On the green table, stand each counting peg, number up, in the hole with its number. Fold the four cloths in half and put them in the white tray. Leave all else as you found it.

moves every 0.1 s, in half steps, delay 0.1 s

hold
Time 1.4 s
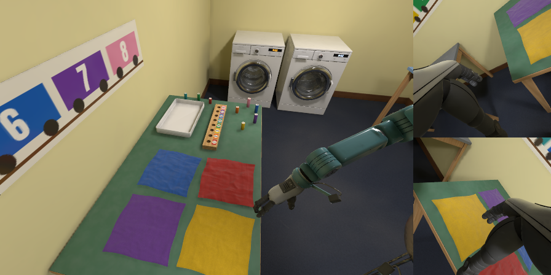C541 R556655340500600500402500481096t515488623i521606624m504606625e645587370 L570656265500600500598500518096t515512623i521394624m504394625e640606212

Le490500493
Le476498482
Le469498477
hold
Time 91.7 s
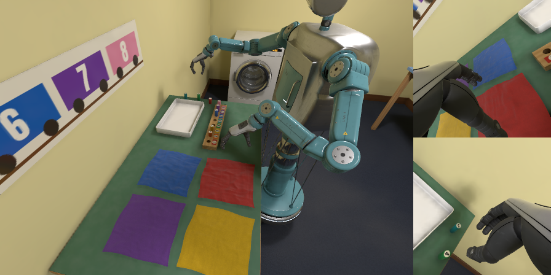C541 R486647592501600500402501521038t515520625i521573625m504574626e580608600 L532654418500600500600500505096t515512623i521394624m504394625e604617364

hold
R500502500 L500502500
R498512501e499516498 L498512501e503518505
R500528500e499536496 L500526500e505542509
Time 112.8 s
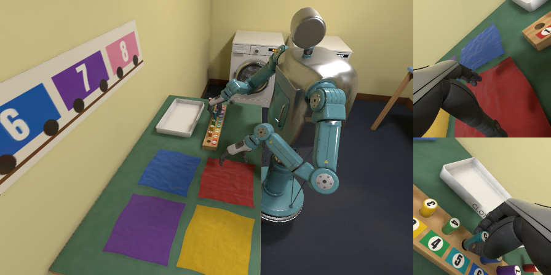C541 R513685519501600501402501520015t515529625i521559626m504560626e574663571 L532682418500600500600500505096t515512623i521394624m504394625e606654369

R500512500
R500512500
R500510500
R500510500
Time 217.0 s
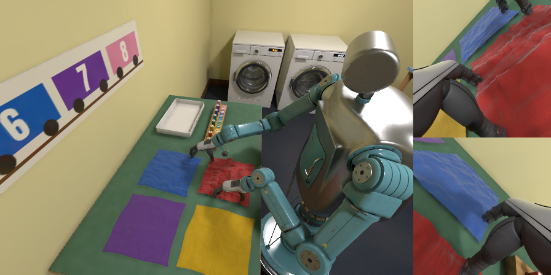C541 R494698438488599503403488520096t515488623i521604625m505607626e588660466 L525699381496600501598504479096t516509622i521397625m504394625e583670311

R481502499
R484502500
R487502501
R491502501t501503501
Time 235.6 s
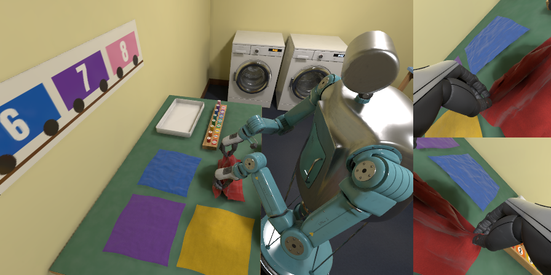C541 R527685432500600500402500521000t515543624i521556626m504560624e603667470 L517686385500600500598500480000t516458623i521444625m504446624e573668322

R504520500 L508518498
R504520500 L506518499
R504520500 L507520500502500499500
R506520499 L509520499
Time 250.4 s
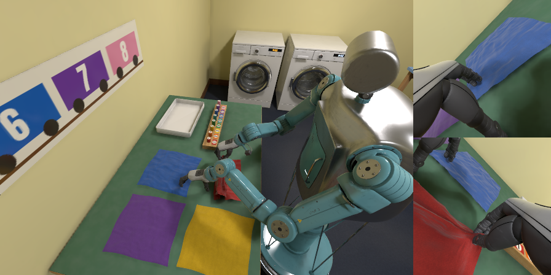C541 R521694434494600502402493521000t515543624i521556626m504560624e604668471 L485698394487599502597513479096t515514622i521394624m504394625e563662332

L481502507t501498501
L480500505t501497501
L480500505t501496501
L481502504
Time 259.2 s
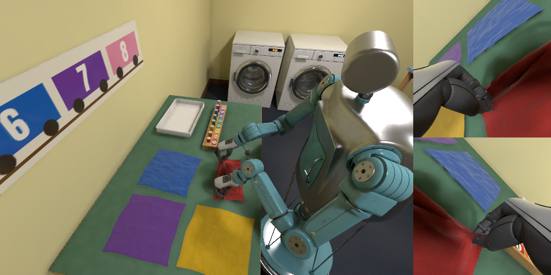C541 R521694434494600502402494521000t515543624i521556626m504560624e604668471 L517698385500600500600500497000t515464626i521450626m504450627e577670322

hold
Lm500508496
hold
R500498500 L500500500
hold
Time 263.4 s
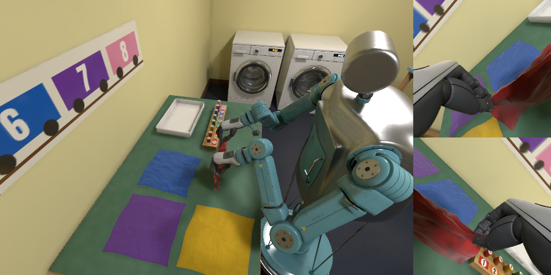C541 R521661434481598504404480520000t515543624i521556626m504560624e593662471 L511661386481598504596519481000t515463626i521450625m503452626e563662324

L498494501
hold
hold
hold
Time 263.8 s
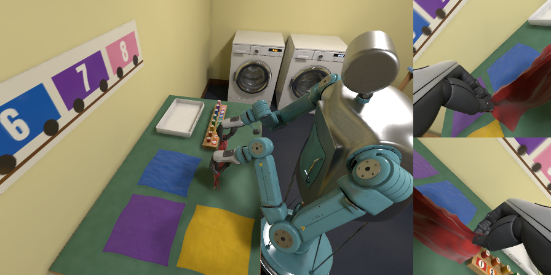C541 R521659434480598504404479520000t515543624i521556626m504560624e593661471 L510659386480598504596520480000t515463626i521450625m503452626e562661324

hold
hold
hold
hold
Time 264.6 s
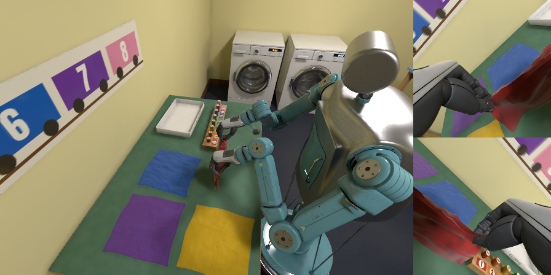C541 R521660434480598504404479520000t515543624i521556626m504560624e593661471 L510660386480598504596520480000t515463626i521450625m503452626e562661324

hold
hold
R492498502499500503500 L492498502501500502500
R484498505 L483498503500500504500
R470498508500500504500 L471498505501500506500
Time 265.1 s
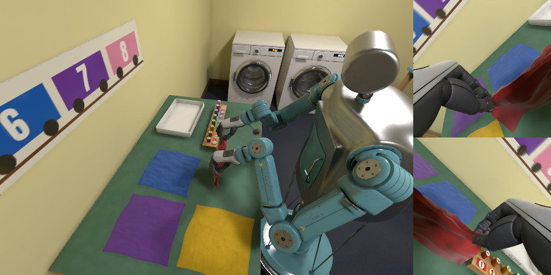C541 R520659434479598504404479520000t515543624i521556626m504560624e593661471 L510659386480598505596521480000t515463626i521450625m503452626e562661324

R457496509502500508500 L458496511502500508500
R446494511502500511500 L445494513502500511500
R438494513503500512500 L438494513502500511500
R436494514503500512500 L436494514503500512500
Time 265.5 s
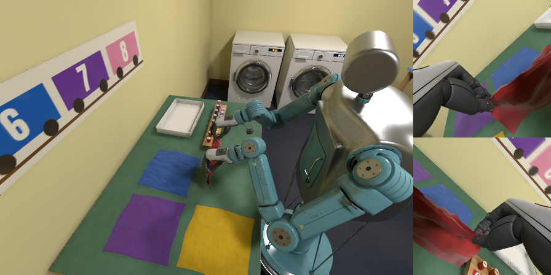C541 R509658437473596505406473520000t515543624i521556626m504560624e589659471 L499658389473596505594527480000t515463626i521450625m503452626e559659326

R436494514503500512500 L436494514503500512500e481484504
R437494516503500512500 L436494514503500512500
R437494516503500512500 L436494514503500512500
R436494514501500513500e479482500 L436494514504502514500
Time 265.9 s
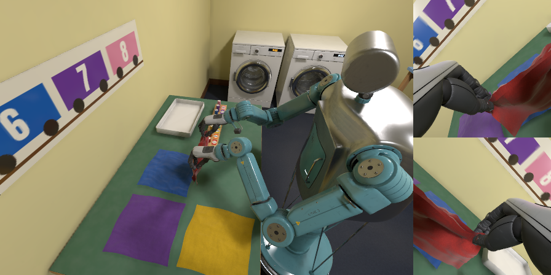C541 R495657440465593507408465519000t515543624i521556626m504560624e585656471 L485657392465594507592535481000t515463626i521450625m503452626e555655328

R436494514501500513500e478478501 L436494514504502514500
R435494515503500512500e474470511 L436494514504500511500
R436494514503500512500e473468509 L436494514504500511500
R437494516503502512500e476474498 L436494514503500512500
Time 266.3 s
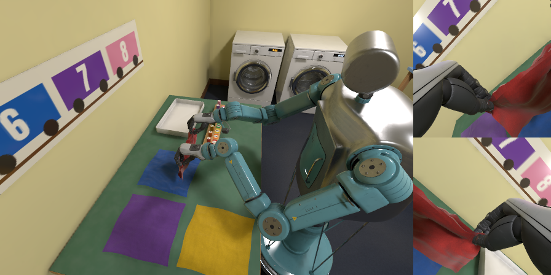C541 R483656443458590508412457518000t515543624i521556626m504560624e581651472 L472656394458590509588543481000t515463626i521450625m503452626e552653330

R436494514503500512500 L436494514503500512500
R436494514503500512500 L436494514504500514500
R437494516503500512500 L439494515504500514500
R443494513503500512500 L445494513503500512500
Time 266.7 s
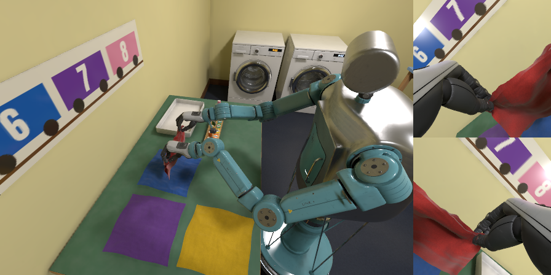C541 R468654446451586511416449518000t515543624i521556626m504560624e575646470 L458654398450586511584551482000t515463626i521450625m503452626e548648335

R450496510502500511500 L451494512501500509500
R467498507500500507500 L465496507501500506500
R480498505500500504500 L480498505
L491500501502500503500
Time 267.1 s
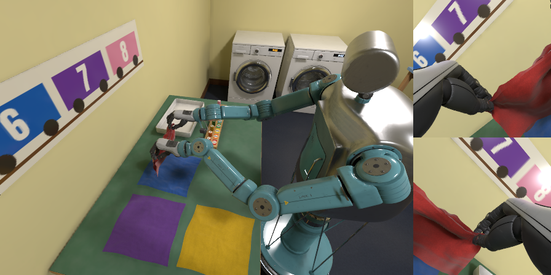C541 R458653448445582511419443517000t515543624i521556626m504560624e571641466 L447653400445582512581557483000t515463626i521450625m503452626e545643341

R497498499
hold
hold
hold
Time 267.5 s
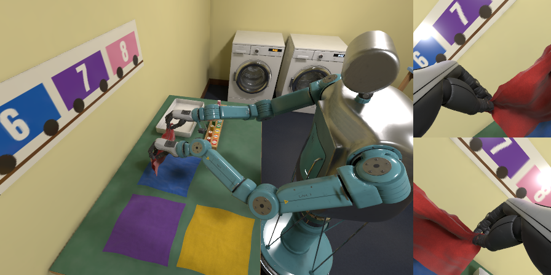C541 R456653448444582512420443517000t515543624i521556626m504560624e570641465 L446653400443581512580558483000t515463626i521450625m503452626e545643341

hold
B501496500
B504488499
B507479499
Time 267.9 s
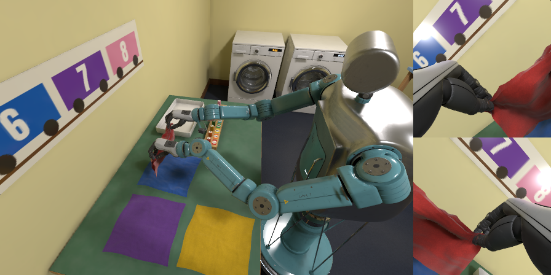C541 R456653449444582512420443517000t515543624i521556626m504560624e570641467 L446653401443581513580558483000t515463626i521450625m503452626e545643343

B510471499
B512463498
B514456498
B516449498
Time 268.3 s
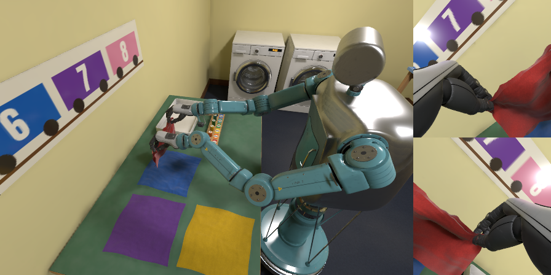C541 R455653462444582512420443517000t515543624i521556626m504560624e569641479 L445653414443581513580558483000t515463626i521450625m503453626e544643355

B518444498
B520441497
B521438497
B521437497
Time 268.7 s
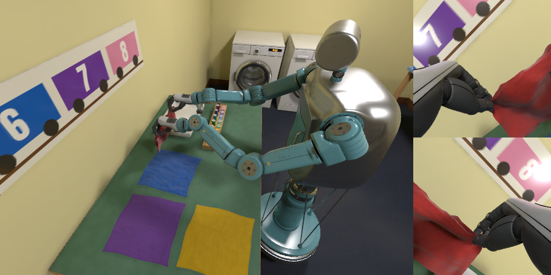C541 R453653489444582512420443518000t515543624i521556626m504560624e567641505 L442653441444581513580558482000t515463626i521450625m503453626e541643381

R501500502 B520437497
B520438497
B520439498
B519443498
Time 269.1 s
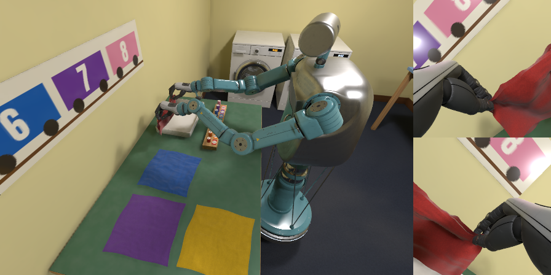C541 R451653521444582513420443519000t515543624i521556626m504560624e565641535 L440653473444582514579558481000t515463626i521450625m503453626e538643412

B517448498
B515454498
B512460498
B510468498
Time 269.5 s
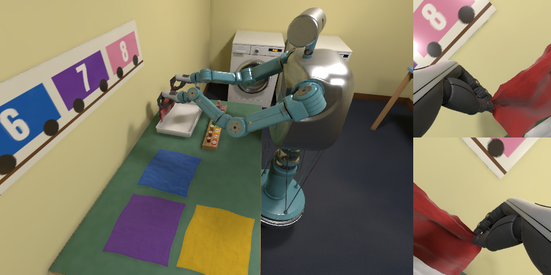C541 R450653547444582513420443519000t515543624i521556626m504560624e564641560 L438653499444582514579558481000t515463626i521450625m503453626e535643437

B508476499
B505484499
hold
hold
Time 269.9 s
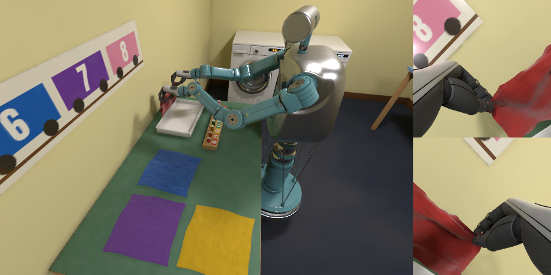C541 R449653561444582513420443520000t515543624i521556626m504560624e564641573 L437653513444582514579558481000t515463626i521450625m503453626e534643450

L501500497500500500500
hold
hold
hold
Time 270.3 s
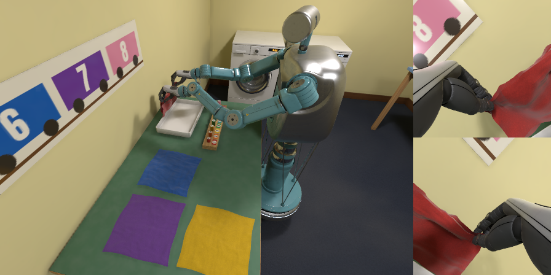C541 R449653560444582513420443520000t515543624i521556626m504560624e564641573 L437653512444582514579558480000t515463626i521450625m503452626e534643450

hold
hold
hold
hold
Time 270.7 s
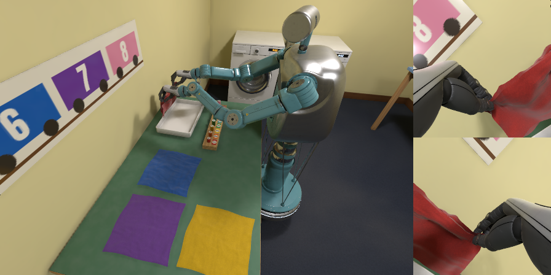C541 R449653560444582514420443520000t515543624i521556626m504560624e564641573 L437653512444582514579558480000t515463626i521450625m503452626e534643450

hold
hold
hold
hold
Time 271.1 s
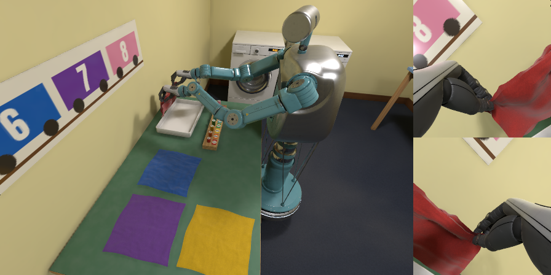C541 R449653560444582514420443520000t515543624i521556626m504560624e564641573 L437653512444582514579558480000t515463626i521450625m503452626e534643450

hold
hold
hold
hold
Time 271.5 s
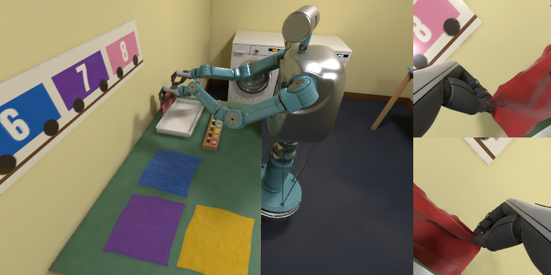C541 R449653560444582514420443520000t515543624i521556626m504560624e564641573 L437653512444582514579558480000t515463626i521450625m503452626e534643450

hold
hold
R500504500 L500504500
R500508500 L500508500
R503516501 L503516501
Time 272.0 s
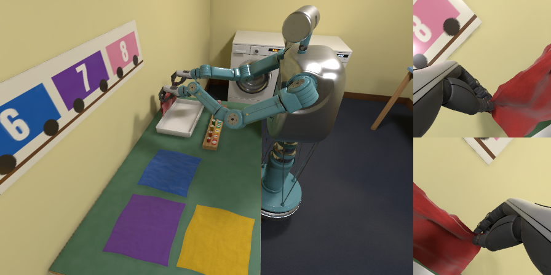C541 R449654560444582514420443520000t515543624i521556626m504560624e564641573 L437654512444582514579558480000t515463626i521450625m503452626e535643450

R503524501 L503524501
R503530501 L503530501499500498500
R503534501499500498500 L504532502
R503534501 L504534502
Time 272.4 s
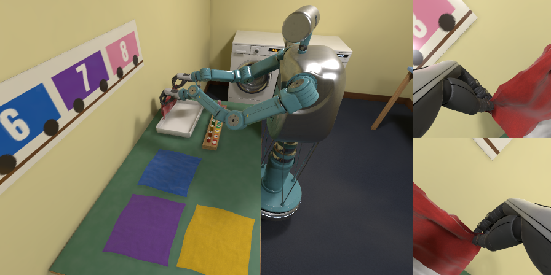C541 R450660560445582513420443520000t515543624i521556626m504560624e565643572 L438660512445582514580557480000t515463626i521450625m503452626e536645450

R506534501 L503536501
R506534501 L503534501499500498500
R504534500501500497500 L504534500
R506534499 L507534500501500497500
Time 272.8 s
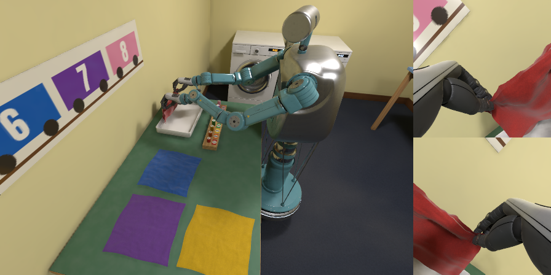C541 R451666560445582513420443520000t515543624i521556626m504560624e566645571 L439666513445582513580557480000t515463626i521450625m503452626e537647451

R509534499 L509534499
R513530499499500498500 L512530497500500496500
R515528498500500496500 L517528497
R518530496499500494500 L518528496498500497500
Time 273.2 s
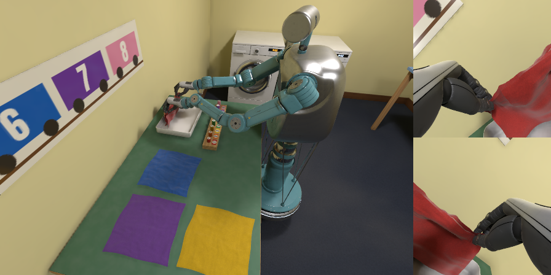C541 R453674560447584513419446520000t515543624i521556626m504560624e569649571 L442674512447584513581554480000t516463626i521450625m503452626e540650451

R518528496 L518528496498500497500
R521528496500500496500 L520528494499500494500
R520526494500500496500 L520526494
R522524493499500494500 L522524493500500496500
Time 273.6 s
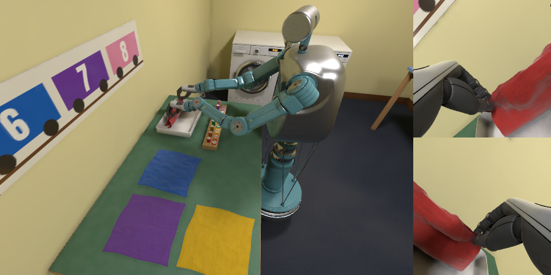C541 R457680559450585513417448520000t515543624i521556626m504560624e571651571 L445680511450586512583552479000t516463626i521450625m503452626e542653450

R525522494499500494500e515510512 L525522494499500494500
R526522496499500494500 L525524494499500494500
R525522494497500495500 L525522494499500494500e509512485
R522520493498500497500 L523520495499500494500e508510486
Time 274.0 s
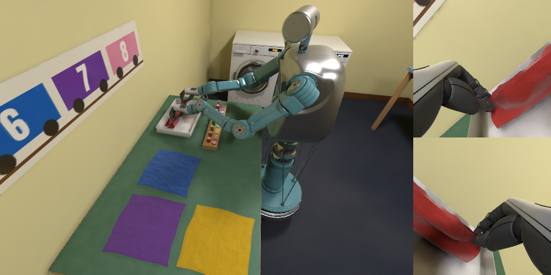C541 R463685558453588512415452521000t515543624i521556626m504560624e574654573 L451685510453588512585548479000t516463626i521450625m503452626e545656447

R518516496500500496500 L520516494e508508490
R515510498 L514510496499500498500e507506493
R509506499 L508508497499500498500
R503504498499500498500
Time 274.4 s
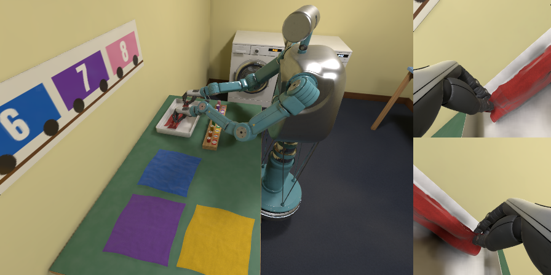C541 R467688557455589511414454521000t515543624i521556626m504560624e577656573 L455688509455589511586546479000t516463626i521450625m503452626e547658445

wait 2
R500500500
hold
R503502501 L503500501
R504502500 L506502499501500497500
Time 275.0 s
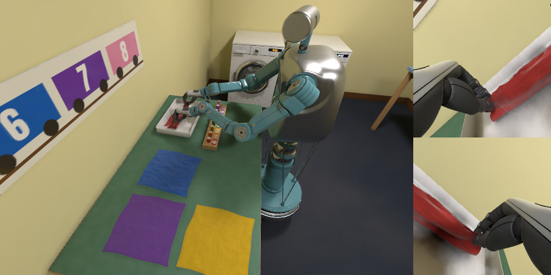C541 R467688557456589511413455521000t515543624i521556626m504560624e578657573 L455688509456589511586546478000t516463626i521450625m503452626e547658445

R509504499501500497500 L511506498500500496500
R512508497500500496500 L512508497500500496500
R517510497499500494500 L517508497499500494500i499509496
R518510496497500492500 L520510494497500492500
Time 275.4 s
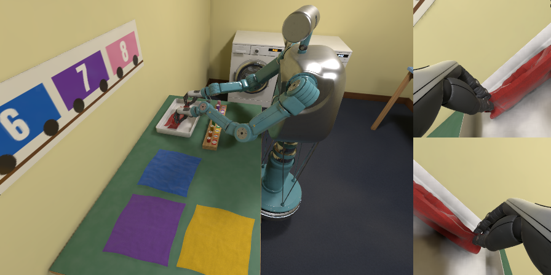C541 R469689556458590510412457521000t515543624i521556626m504560624e579658574 L457689508458590511588543478000t516463626i521450625m503452626e548659443

R520510494497500492500 L520510494497500492500
R521510496499500494500 L520510494497500492500
R521510496499500494500 L520508494497500492500
R520508494499500491500 L521508496497500492500
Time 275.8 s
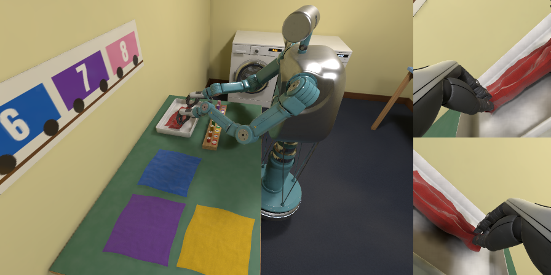C541 R474692555463592509410461522000t515543624i521556626m504560624e581659575 L462691507464593509590538478000t516463626i521450625m503452626e550661442

R517506494499500491500 L518506496499500494500
R516504495499500494500 L515504498499500494500
R511504498 L511502498
R506502499499500498500 L507502500501500497500
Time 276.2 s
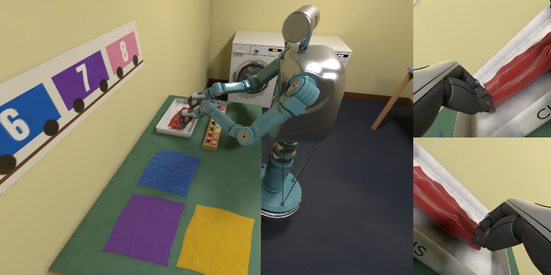C541 R477693554467594508409466522000t515543624i521556626m504560624e582660575 L465693506468594508592533477000t516463626i521450625m503452626e551661441

R503500501
hold
hold
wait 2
R497498499 L497496499
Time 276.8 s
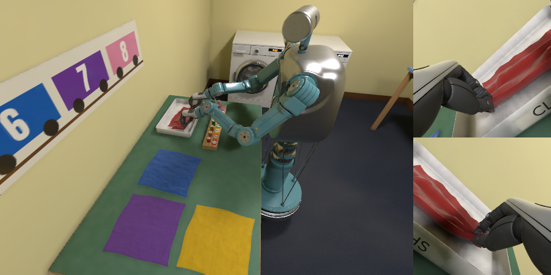C541 R478693554468594508408467522000t515543624i521556626m504560624e583660576 L466693506469595508592532477000t516463626i521450625m503452626e551662441

R496494500 L496490500499500503500
R489486502500500504500 L491484501500500504500
R486480504501500506500 L488478503501500506500
R483474503501500506500 L482470504501498506500
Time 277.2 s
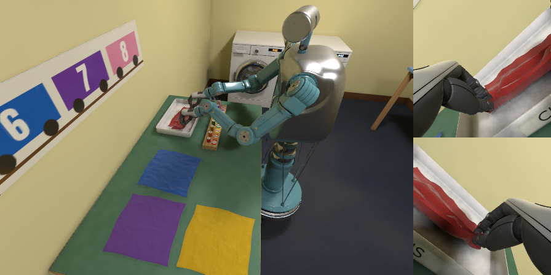C541 R476691554466594508409465522000t515543624i521556626m504560624e582659576 L465690506467594508591534477000t516463626i521450625m503452626e551661441

R482472504501500506500 L480468506501498506500
R479472504503500508500 L480468506503500508500
R479472504503500508500 L480466503501500509500
R479470504501500509500 L480466503501500509500
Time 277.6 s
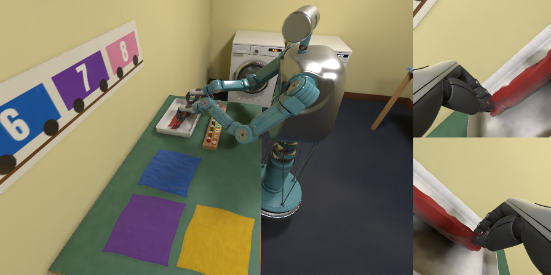C541 R472685555461592510411460522000t515543624i521556626m504560624e580658575 L461684508462592509589539478000t516463626i521450625m503452626e548659442

R480470506501502509500 L480466506503500508500
R480472506503502508500 L480466506503500508500
R480472506503500508500 L479466504501500509500
R480470506504500510500 L480468503501500509500e486488500
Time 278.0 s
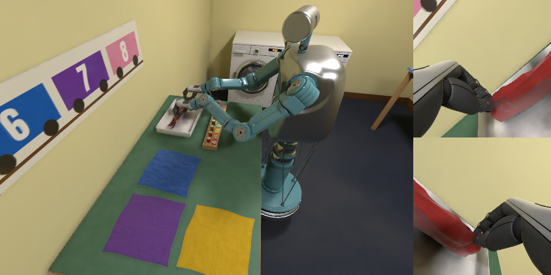C541 R467679556456589511414455522000t515543624i521556626m504560624e577656575 L456676509456589510587545479000t516463626i521450625m503452626e546657444

R480470506502500511500 L482466504503500508500
R477474505501500509500e486486504 L480468506503500508500
R475478506503500508500 L478470507504500510500
R470486509503500508500 L471478506503500508500
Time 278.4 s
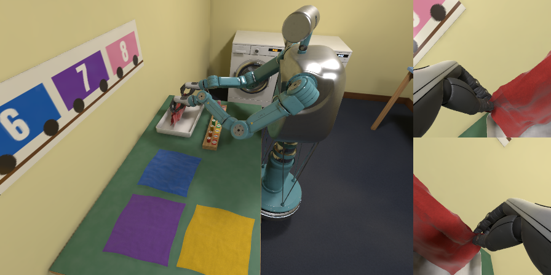C541 R462672558450586513417449521000t515543624i521556626m504560624e575653575 L451669510451586512584551480000t516463626i521450625m503452626e543655444

R468496509501500506500 L467488507503500508500
R465500508501500506500 L463494509503500508500
R465504508 L464500511501500506500
R465504508500500504500 L461502510500500504500
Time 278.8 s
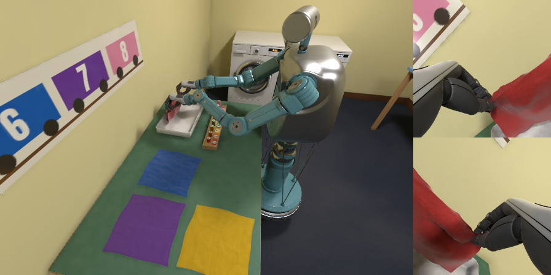C541 R454672560446583514419444520000t515543624i521556626m504560624e569649572 L443666512445583513581556481000t516463626i521450625m503452626e540650449

R466504510 L461504510
R466504510 L462504507499500503500
R466504510501500502500 L463504509
R469504507 L465504508
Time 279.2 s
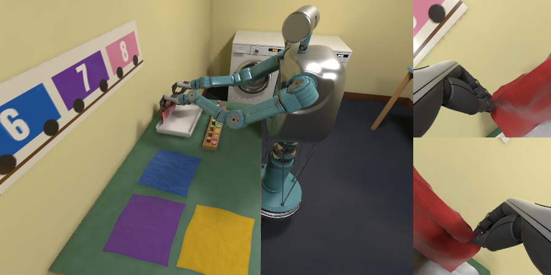C541 R448672562445582514420443520000t515543624i521556626m504560624e565645568 L436667513444582513580557480000t516463626i521450625m503452626e537646453

R473502505 L472502508
R482502504 L480502506
R489502502 L488500503
L494500501
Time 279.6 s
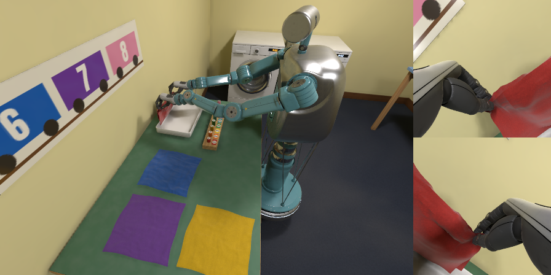C541 R442673563445582514420443520000t515543624i521556626m504560624e560638564 L430668515444582513580557480000t516463626i521450625m503452626e534639459

hold
hold
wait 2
R500502500 L500504500
R500506500 L500508500
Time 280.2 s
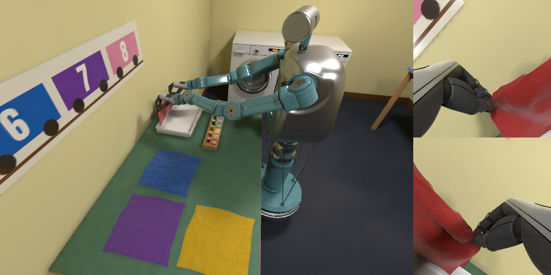C541 R442673563445582514420443520000t515543624i521556626m504560624e559637563 L429668515444582513579557480000t516463626i521450625m503452626e534638460

R500512500e497494502 L502514499502500499500
R502518499500498500500e498494504 L502520499e498498497
R507522500499498498500e502502503 L503526498e497496495
R511522498e506510506 L506526499500502500500e501502497
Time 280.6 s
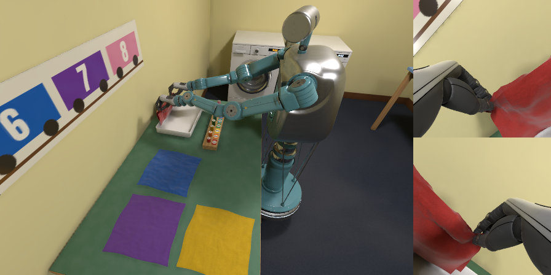C541 R442676563445582514420443519000t515543624i521556626m504560624e559637563 L430671515444582513580557481000t516463626i521450625m503453626e534637460

R514520496499500498500e510516508 L512528497501502497500
R517520497500500496500e512520511 L517526497500500496500
R518520496500500496500e513520513 L518522496
R518518496500500496500 L518522496498500497500
